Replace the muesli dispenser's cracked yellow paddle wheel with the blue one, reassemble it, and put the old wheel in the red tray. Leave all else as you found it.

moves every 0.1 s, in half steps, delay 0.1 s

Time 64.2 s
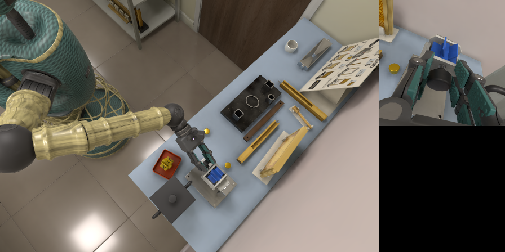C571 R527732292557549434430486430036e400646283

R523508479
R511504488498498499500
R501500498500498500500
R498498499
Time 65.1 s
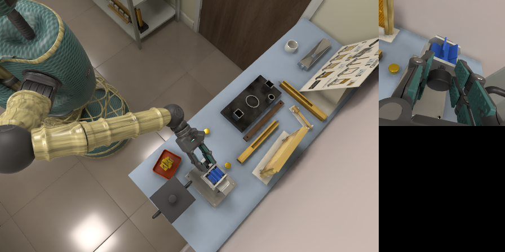C571 R527731292557549434431486429036e399645283

hold
hold
hold
hold
R488490513500500500540
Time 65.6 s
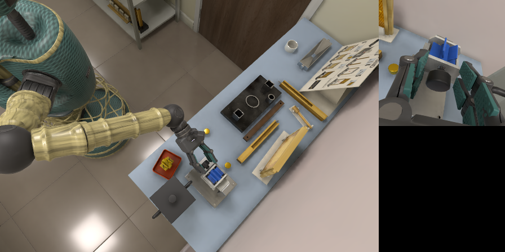C571 R527731292557549434431486429052e399645283

R476480527500500500540e485488504
R463472537496500502540e479480512
R459472539492500507533e481472523
R464486529485500514500e493470537
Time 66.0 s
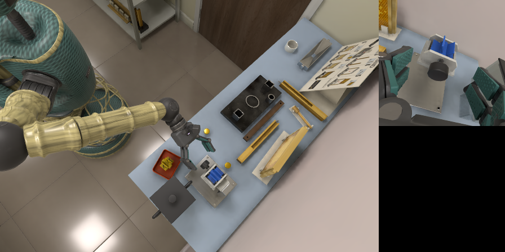C571 R521727297557548434431484429098e396643284

R473498513476500522500e510472547
R483512500471500526500e523478549
R486514495471500526500e528482550
R489516492472500524500e529486548
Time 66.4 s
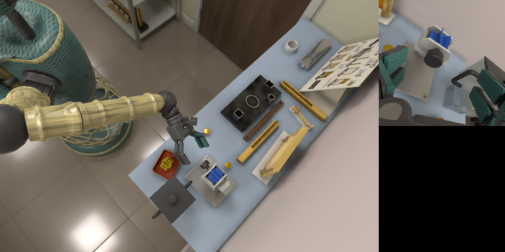C571 R516728300550545426436461434103e398637293

R490516490471500526500e533488549
R493518490473500527500e535490548
R493518490473500527500e535494548
R493516490471500526500e535496548
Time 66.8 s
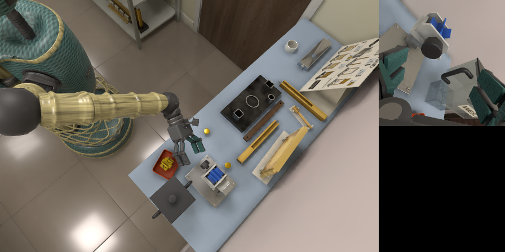C571 R514731297542538418447437444103e404634303

R494514488471500526500
R495514486472500524500
R495514486472498524500
R496512485472498524500e532504541
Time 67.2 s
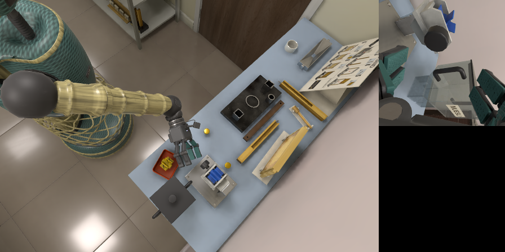C571 R513735294537527411461418459103e412634313

R496512482471500526500e535508538
R499510482471500526500e533508539
R499508482471500526500e534508542
R497508483472500524500e532508541
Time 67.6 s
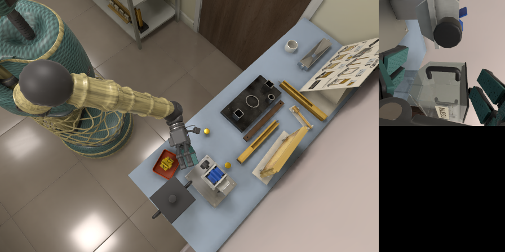C571 R512737290533513406481404480103e421636324

R499508482474500526500e532510538
R499508482475500524500e531512535
R499506484479498519500
R499504492487498511500
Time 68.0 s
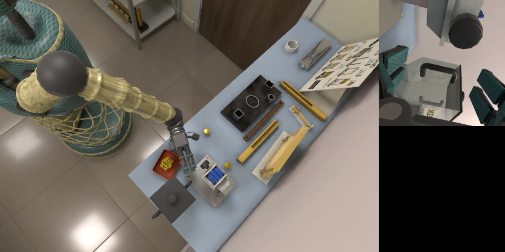C571 R512739286532502405497400496103e426637330

hold
hold
hold
R502498487
R504500471
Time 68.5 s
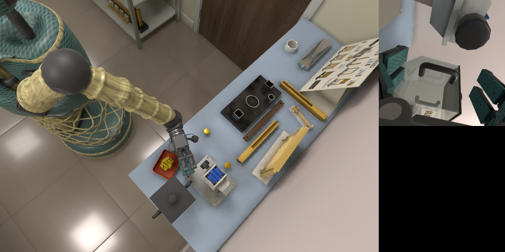C571 R512739285533500406500400500103e428638332

R505500459e496504475
R506500455e495506469
R505498456e496504475
R505498466e497504483
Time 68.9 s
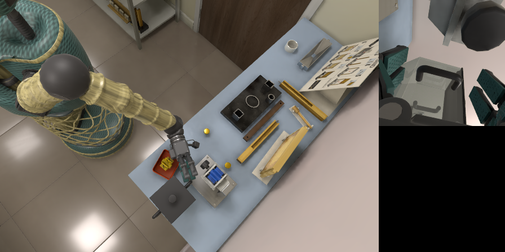C571 R513739276533500405500400500103e427639327

R503498482e498502489
hold
hold
hold
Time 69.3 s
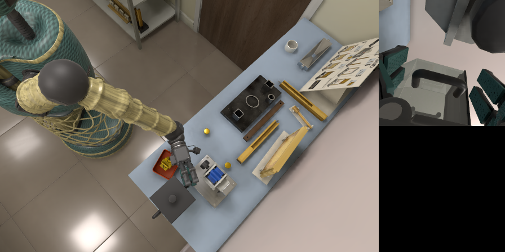C571 R514739273533500405500400500103e427639325

R499500502500500500460
hold
hold
hold
hold
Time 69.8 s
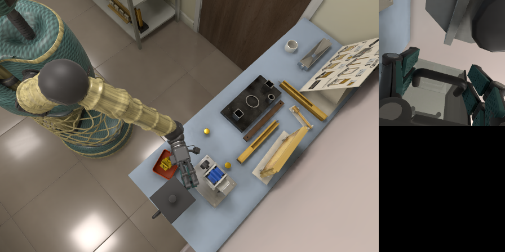C571 R513739273533500405500400500078e427639325

hold
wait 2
R500482500499500502500
R500464500e478482504
R499450502e474478506
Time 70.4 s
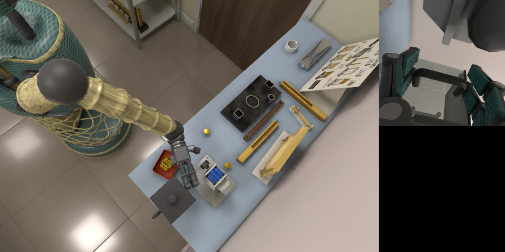C571 R514738272533501405499400499077e426639325

R498452503494500505500e477480511
R500468503e489488512
Re499498509
hold
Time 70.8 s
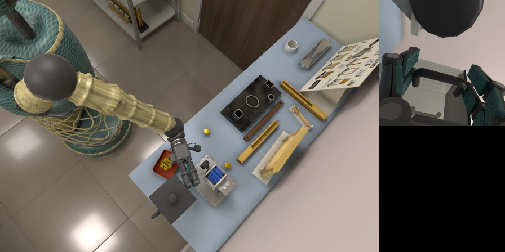C571 R514730273533500405500400500077e421635326

R499496502495500504500
R499492502
R499476502
R499456502496500505500
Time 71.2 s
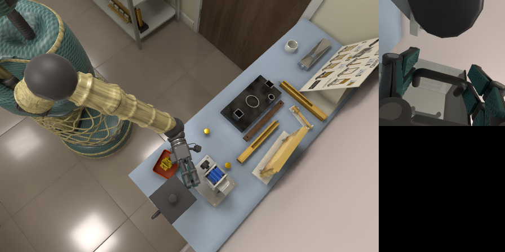C571 R514730273533500405500400500077e421635326

R498428503e460470508
R498410503e448466504
R499398502e440462511
R499396502e441464516
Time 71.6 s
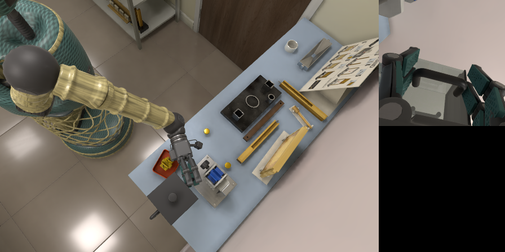C571 R514712272533501405501400500077e409627327

R505394506e448470517
R519398511e461476519
R545418523496500505500e491490523
R570442536498498506500
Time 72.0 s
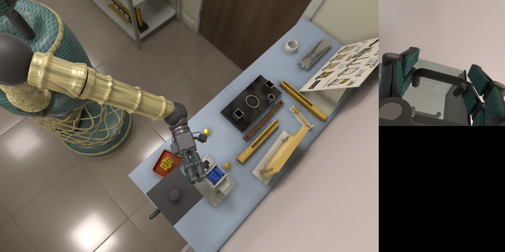C571 R517694274532501405501400500077e401623329

R587466544500498507500
R590480546500498507500e558524525
R590488546500496507500
R590494543500496507500
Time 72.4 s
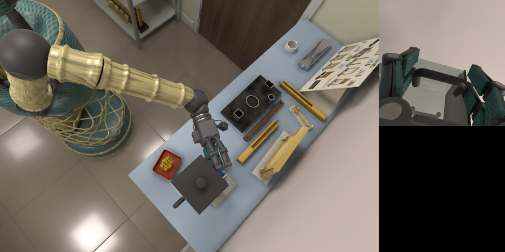C571 R535688283533505406505400496077e409625335

R589498545500496507500e565536523
R583502543500498507500e563538516
R560514529
R537526520
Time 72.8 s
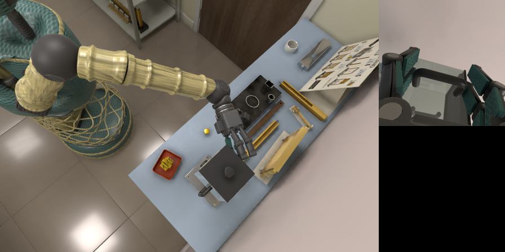C571 R554688291534509406508401493077e423633339

R515530511
R502526504496498505500
R497516500
R497504500
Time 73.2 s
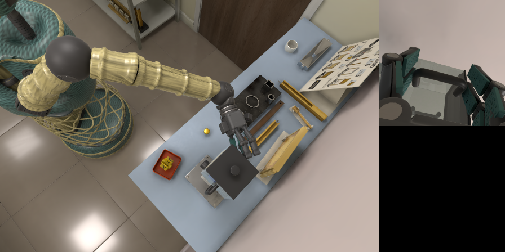C571 R557696293535509407508401494077e429637341

hold
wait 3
R497494500
hold
hold
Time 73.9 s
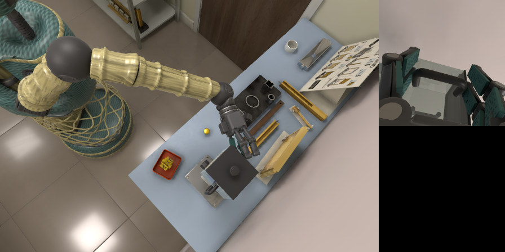C571 R557696293535509407508401494077e429637341

hold
R496502505
R495508506497502500500e504504495
R494510508e504504495
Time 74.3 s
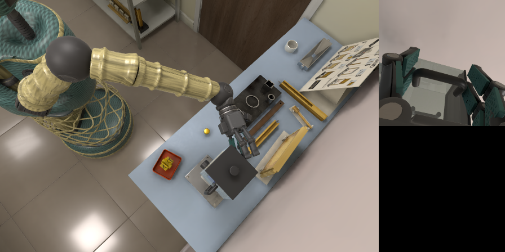C571 R557696293535509407508401493077e429637341

R492510507e500500503
R491508509494498501500e500498510
R491506509494500501500e502500514
R494504505e503502510
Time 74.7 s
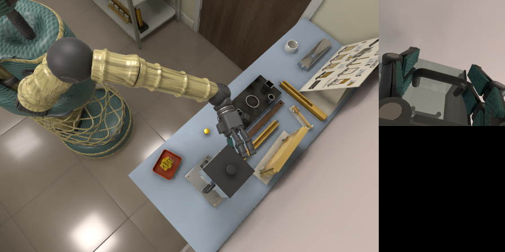C571 R556699294535507407505400494077e429637340

R498500503496502505500e501502506
Re500500503
hold
R496498505
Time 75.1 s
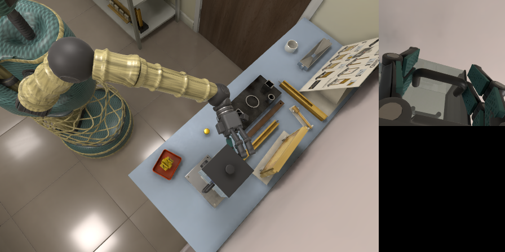C571 R555700294535507407505400495077e430638341

R494506505493500500500
R490514510490500497500
R490516510490500497500
R494518508491500499500
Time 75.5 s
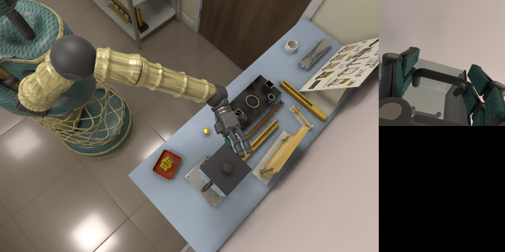C571 R554703296535502407502400498077e431638343

R495514504
R496508502496502502500
hold
R499500502
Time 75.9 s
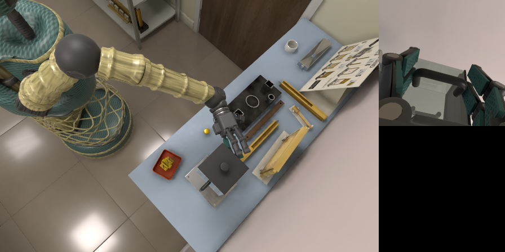C571 R554706296535500406500400500077e433639345

hold
hold
R499502502501500498527
hold
hold
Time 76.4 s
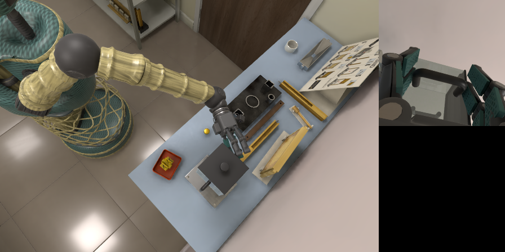C571 R553706296535500406499400499090e433639345

hold
hold
hold
hold
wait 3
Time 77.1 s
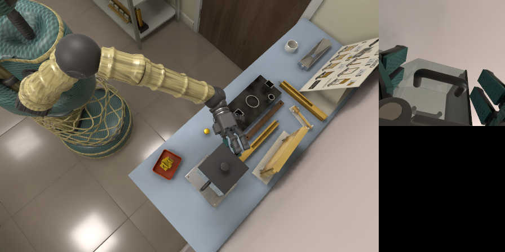C571 R554706296535500406499400500105e433640345

R500500500
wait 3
R498498516
R494498535
R489494559e494492525
R485488571e490490530
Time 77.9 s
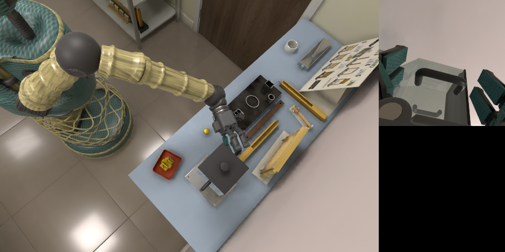C571 R553706300535500406499400500105e433639347

R485482575e487488538
R485478578e487488542
R488480563e488490533
R491486543e494494522
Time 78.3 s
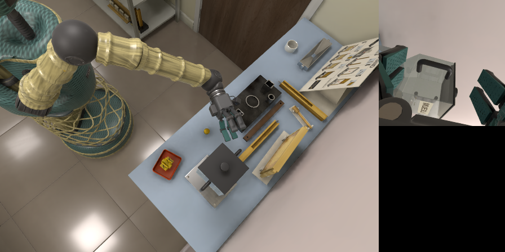C571 R550703316535500406499400500105e430637355

R496496519
hold
R500500500
hold
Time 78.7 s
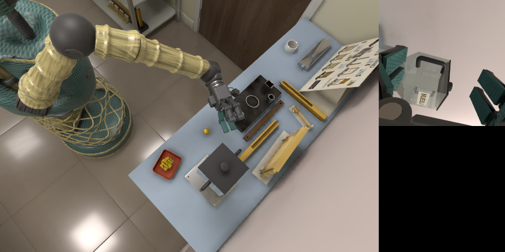C571 R549701321535500406499400499105e429636358

hold
hold
hold
hold
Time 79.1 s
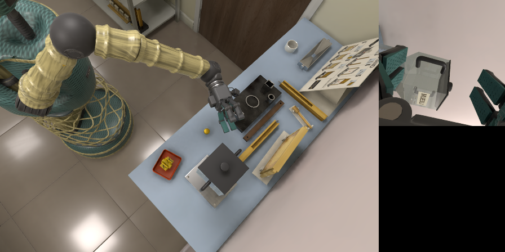C571 R549701321535500406499400500105e429636358

hold
hold
hold
hold
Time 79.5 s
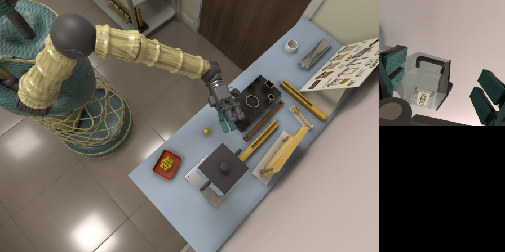C571 R549701321535500406499400500105e429636358

done
